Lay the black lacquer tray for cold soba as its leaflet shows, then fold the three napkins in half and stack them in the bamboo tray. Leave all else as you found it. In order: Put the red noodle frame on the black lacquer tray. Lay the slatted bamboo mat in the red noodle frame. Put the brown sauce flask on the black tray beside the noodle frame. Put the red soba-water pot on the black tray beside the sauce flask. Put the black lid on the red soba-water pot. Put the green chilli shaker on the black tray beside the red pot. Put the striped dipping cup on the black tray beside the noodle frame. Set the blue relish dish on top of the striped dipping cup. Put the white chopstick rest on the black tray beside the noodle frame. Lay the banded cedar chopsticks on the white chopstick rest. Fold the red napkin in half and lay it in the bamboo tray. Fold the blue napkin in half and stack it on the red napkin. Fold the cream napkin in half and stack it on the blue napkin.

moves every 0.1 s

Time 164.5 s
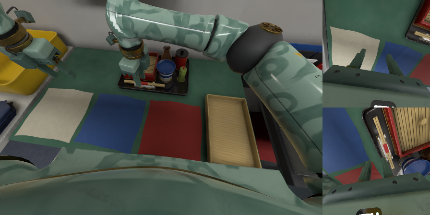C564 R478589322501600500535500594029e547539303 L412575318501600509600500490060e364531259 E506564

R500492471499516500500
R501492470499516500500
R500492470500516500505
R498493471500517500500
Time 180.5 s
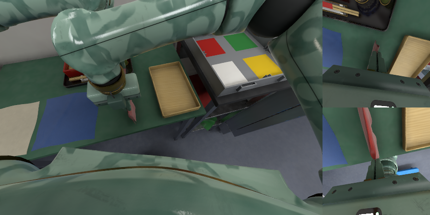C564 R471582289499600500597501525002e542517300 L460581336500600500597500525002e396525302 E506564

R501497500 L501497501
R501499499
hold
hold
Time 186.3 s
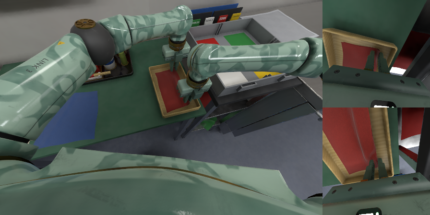C564 R529607311500600500596500527012e598539294 L515606357500600500596500527012e459542312 E506564

hold
hold
R499500499
hold
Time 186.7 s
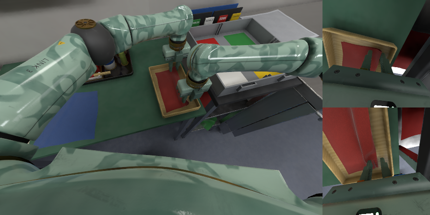C564 R528607311501600500596500527024e597539294 L515605357500600500596500527024e459542312 E506564

hold
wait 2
R502496500 L501497500
R504493500 L503493500
R504487501 L504486501
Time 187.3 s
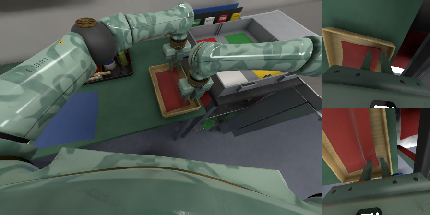C564 R529605311501600500596500527024e598538294 L516604357500600500596500527024e460541312 E506564

R504481501500500500503 L504481501500500500503
R501479499500500500503 L502479500
R498479498 L499479498501500500503
R494480497 L494480496
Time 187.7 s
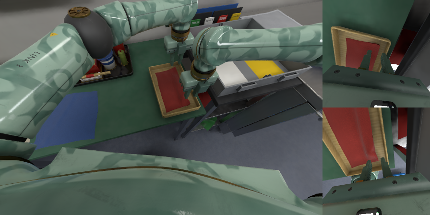C564 R529596311500600500596500527027e599532293 L517595357501600501596499527028e459537313 E506564

R490482496500500500505 L489481496500500500503
R487484494 L487484495
R486485494500500500503 L486485494499500500503
R486485493 L486485493
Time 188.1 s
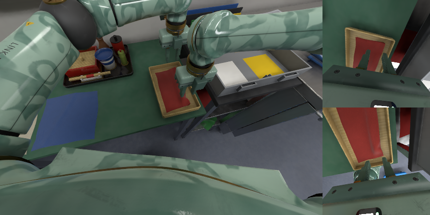C564 R524590309500600500596500527035e595526295 L511588355501600500596499527034e451532314 E506564

R486485494 L486485493500500500503
R487486494 L487487494
R489488495500500500503 L489489495
R492492496 L492492497
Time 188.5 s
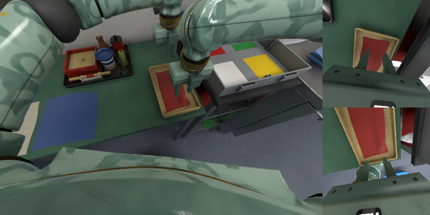C564 R519584306500600500596499527038e590521297 L506583353501600501596499527037e444529315 E506564

R495495498 L495495498
hold
hold
L500499499
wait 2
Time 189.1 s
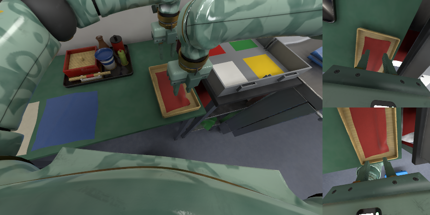C564 R518583306500600500596500527038e589520297 L505582352500600501596499527037e442528315 E506564

B498504500
B494512500
B491522500
B488530500
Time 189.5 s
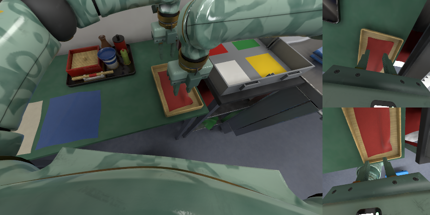C564 R518584306500600500596500527038e589520297 L505582352500600501596500527037e442528315 E506564

R498499499 B485537500
B482543500
B480547500
B479550500
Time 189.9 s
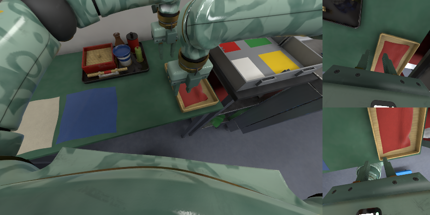C564 R518583306500600500596500527038e589520297 L505582352500600501596500527037e442528315 E506564

B479551500
B479550500
B480547500
B482543500
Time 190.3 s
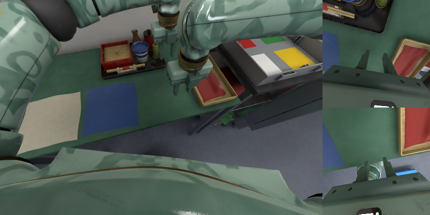C564 R518583306500600500596499527038e589520297 L505582352501600501596499527037e443528315 E506564

B484538501
B487531501
B491523500
B495514500
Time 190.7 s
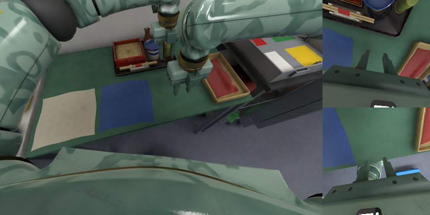C564 R518583306501600500596499527038e590520297 L505582352501600501596499527037e443528315 E506564

hold
hold
hold
hold
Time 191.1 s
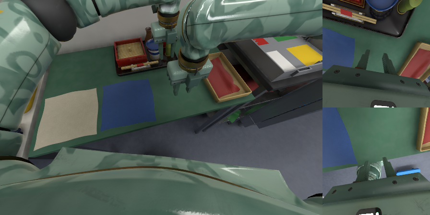C564 R518583306500600500596500527038e589520297 L505582352500600501596499527037e442528315 E506564

R493501497 L493501497
R486503495500501500500 L487503495500501500500
R475506491 L477506492
R466508488500501500500 L469508489500501500500
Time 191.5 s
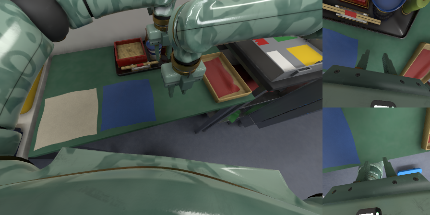C564 R512585304500600500597500526038e583520299 L500584350501600501597499526037e436528315 E506564

R463509487500502500500 L465509487500502500500
R464509487 L465509487499502500500
R464509487500502501500 L466510487499502501500
R463510487500502501500e463508505 L465510487499502501500
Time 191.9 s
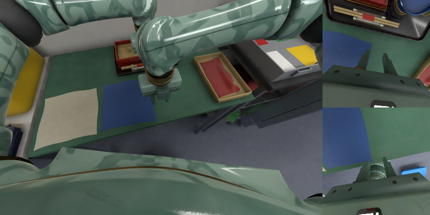C564 R497589299501600500597499523038e567520303 L485588345500600501597499523037e420530313 E506564

R463510487e463509503 L465509488
R462509486500502501500e462508501 L465509488499502500500
R463509486e462507499 L466510487
R464511487500502500500e463508497 L467511488500502500500
